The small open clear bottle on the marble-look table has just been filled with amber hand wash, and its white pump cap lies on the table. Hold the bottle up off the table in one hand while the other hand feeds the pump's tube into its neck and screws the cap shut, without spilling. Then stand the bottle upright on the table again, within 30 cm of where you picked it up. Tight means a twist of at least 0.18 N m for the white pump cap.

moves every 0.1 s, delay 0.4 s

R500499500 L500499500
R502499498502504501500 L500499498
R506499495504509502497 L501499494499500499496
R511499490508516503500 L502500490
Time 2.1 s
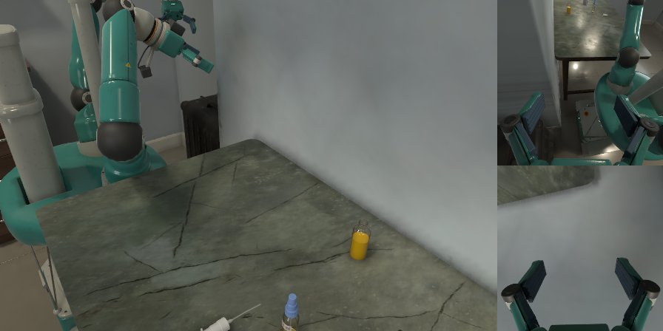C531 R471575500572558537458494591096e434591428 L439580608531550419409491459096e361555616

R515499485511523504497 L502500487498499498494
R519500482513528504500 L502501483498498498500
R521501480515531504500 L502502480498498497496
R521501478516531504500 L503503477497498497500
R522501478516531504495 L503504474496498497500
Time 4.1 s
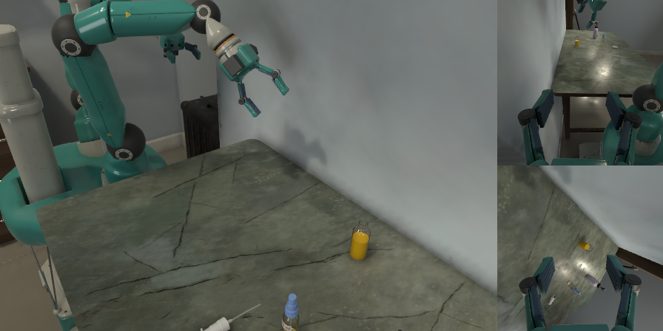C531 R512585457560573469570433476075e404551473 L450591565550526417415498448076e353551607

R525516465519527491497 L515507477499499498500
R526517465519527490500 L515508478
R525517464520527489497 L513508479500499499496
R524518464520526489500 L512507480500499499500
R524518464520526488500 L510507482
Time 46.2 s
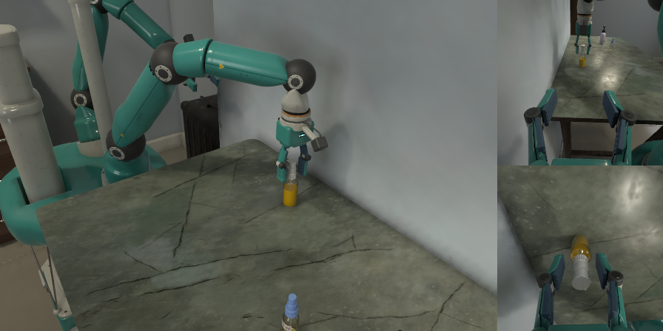C531 R525624447500600500413500451046e456566469 L467603537555520419418500443067e376552601

R480461509
R473471512
R475483511
R483492507
R492497503
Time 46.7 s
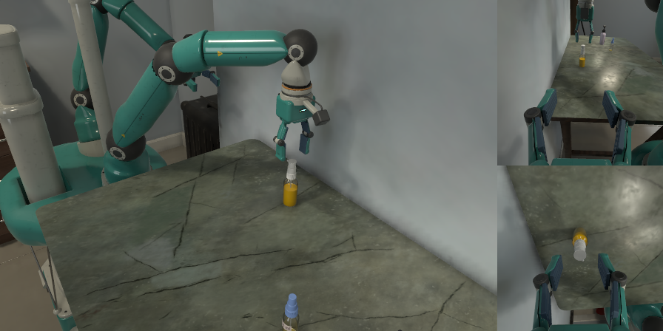C531 R522606448500600500413500451056e454564471 L467603537555520419418500443067e376552601

hold
hold
hold
hold
hold
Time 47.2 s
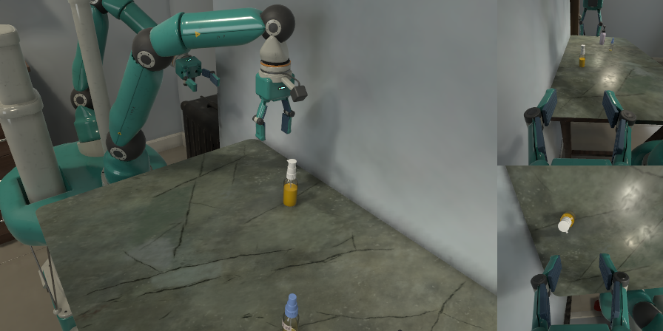C531 R513600452500600500413500451056e446559473 L467603537555520419418500443067e376552601

hold
hold
hold
hold
hold
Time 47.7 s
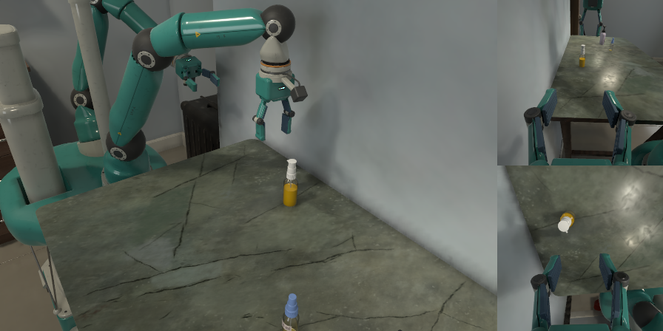C531 R513600452500600500413500451056e446559473 L467603537555520419418500443067e376552601

hold
hold
hold
hold
hold
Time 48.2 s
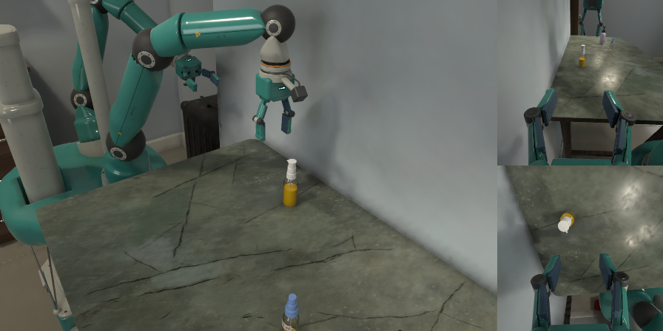C531 R513600452500600500413500451056e446559473 L467603537555520419418500443067e376552601

done
